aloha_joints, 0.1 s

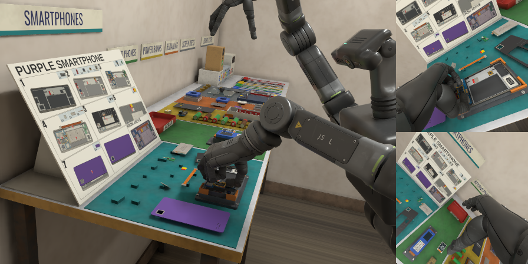R joints 160 23 -85 65 -82 105 -136, 529 -130 341, 0 0 -100, 100 0 0, 96, tips 15 -12 123, 21 106 124, 4 106 125, -13 107 122, -28 104 102. L joints 142 62 -106 117 88 -61 49, 542 207 29, 0 -16 -99, -98 21 -3, 11, tips 17 -28 107, 18 -64 108, 6 -45 64, -10 -42 58, -22 -41 52. Torso joints 94. Base. Camera 601 900 386, 0 -95 -32, -100 -3 9
[2.475, 1.085, -1.859, 2.038, 1.535, -1.061, 0.849, 0.12, 0.017, -0.028, 0.107, 0.018, -0.064, 0.108, 0.006, -0.045, 0.064, -0.010, -0.042, 0.058, -0.022, -0.041, 0.052, 2.793, 0.403, -1.488, 1.139, -1.430, 1.832, -2.377, 1.00, 0.015, -0.012, 0.123, 0.021, 0.106, 0.124, 0.004, 0.106, 0.125, -0.013, 0.107, 0.122, -0.028, 0.104, 0.102, 0.094, 0.000, 0.000, 0.000]

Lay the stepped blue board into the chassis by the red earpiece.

[2.465, 1.089, -1.858, 2.031, 1.551, -1.057, 0.841, 0.00, 0.017, -0.031, 0.105, 0.018, -0.059, 0.106, 0.006, -0.045, 0.064, -0.010, -0.041, 0.058, -0.021, -0.040, 0.053, 2.792, 0.403, -1.489, 1.139, -1.430, 1.832, -2.377, 1.00, 0.015, -0.012, 0.123, 0.021, 0.106, 0.124, 0.004, 0.106, 0.125, -0.013, 0.107, 0.122, -0.028, 0.104, 0.102, 0.094, 0.000, 0.000, 0.000]
